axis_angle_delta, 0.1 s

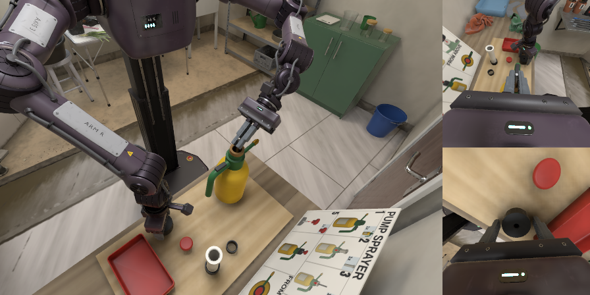R 507 -259 33, 0 0 -100, 74 -67 0, 72. L 532 -6 283, 11 -81 -58, -99 -13 0, 7. Base. Camera 801 -316 729, -48 44 -76, 62 78 7

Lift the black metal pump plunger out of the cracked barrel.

right position: 0.0 0.0 3.2; rotation: 0.45 -0.89 -0.06 0.3
left position: 0.0 0.0 2.9; gripper: 0.0
base: 0.0 0.0 0.0
